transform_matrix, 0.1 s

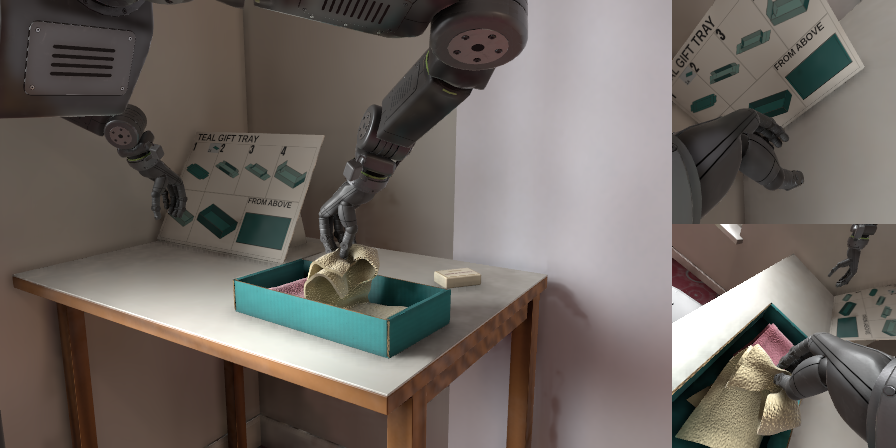R 442 -170 846, -2 -14 -99, 13 98 -14, 1, tips 14 38 102, 18 52 106, 5 52 106, -10 45 102, -23 46 92. L 526 317 853, -9 0 -100, -100 -4 9, 43, tips 12 -12 105, 18 -67 105, 3 -68 105, -11 -68 102, -24 -69 92. Base. Camera -332 -656 1082, 82 53 -20, 54 -84 -1
right matrix: -0.992 0.127 -0.020 0.442 0.128 0.982 -0.138 -0.170 0.003 -0.140 -0.990 0.846; gripper: 0.001; thumb: 0.014 0.038 0.102; index: 0.018 0.052 0.106; middle: 0.005 0.052 0.106; ring: -0.010 0.045 0.102; little: -0.023 0.046 0.092
left matrix: 0.039 -0.996 -0.086 0.526 -0.999 -0.039 -0.004 0.317 0.001 0.086 -0.996 0.853; gripper: 0.043; thumb: 0.012 -0.012 0.105; index: 0.018 -0.067 0.105; middle: 0.003 -0.068 0.105; ring: -0.011 -0.068 0.102; little: -0.024 -0.069 0.092
base: 0.000 0.000 0.000

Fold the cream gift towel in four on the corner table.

right matrix: -0.992 0.127 -0.020 0.442 0.129 0.982 -0.139 -0.171 0.002 -0.140 -0.990 0.847; gripper: 0.000; thumb: 0.020 0.073 0.076; index: 0.017 0.026 0.092; middle: 0.004 0.037 0.099; ring: -0.010 0.044 0.102
left matrix: 0.039 -0.996 -0.086 0.526 -0.999 -0.039 -0.005 0.317 0.001 0.086 -0.996 0.853; middle: 0.003 -0.067 0.105; ring: -0.010 -0.068 0.102; little: -0.023 -0.069 0.092
